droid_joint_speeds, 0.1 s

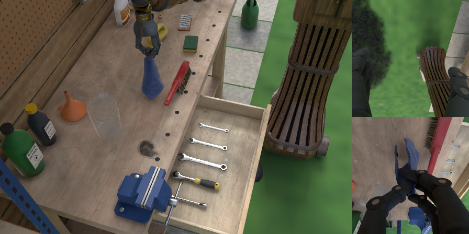R joints 38 63 69 62 -108 -118, 523 -666 379, 18 11 -98, -20 98 7, 2, tips 0 -6 144, 23 1 145, 0 14 148, -23 1 145. L joints -10 141 120 -47 58 -68, 435 370 454, 0 0 -100, 0 -100 0, 126, tips 0 76 145, 23 -74 147, 0 -74 147, -23 -74 147. Torso joints 791. Camera 1517 -176 1350, -58 -23 -78, -32 95 -5

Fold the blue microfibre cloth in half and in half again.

[-0.18, 0.05, -0.15, -0.05, 0.06, -0.20, 1.00, 0.000, 0.000, 0.000, 0.000, 0.000, 0.000, 0.000, 0.000, 0.000, 0.000, 0.000, 0.000, 0.00, -0.01, 0.00, 0.00, 0.00, 0.00, 0.00, 0.000, 0.000, 0.000, 0.000, 0.000, 0.000, 0.000, 0.000, 0.000, 0.000, 0.000, 0.000, 0.000]
